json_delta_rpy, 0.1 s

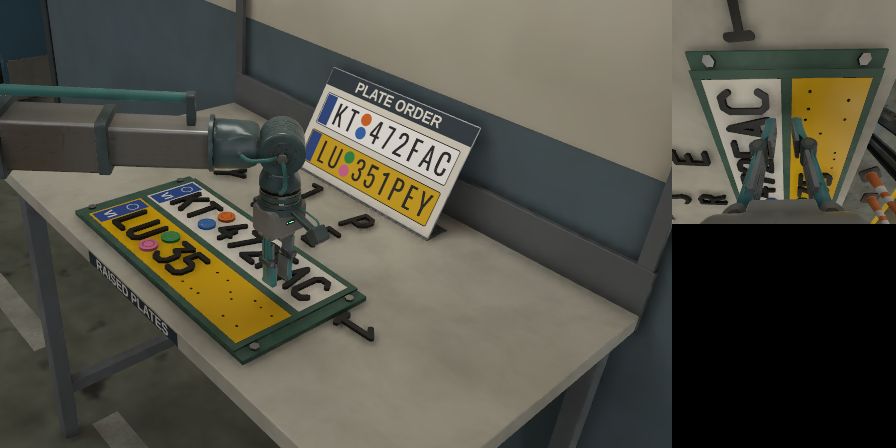R 599 -437 53, 0 0 -100, -100 -3 0, 19. Camera -6 -1157 710, 61 60 -51, 73 -68 7

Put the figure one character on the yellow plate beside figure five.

{"arm": {"position": {"x": 9.7, "y": -25.0, "z": 0.2}}}
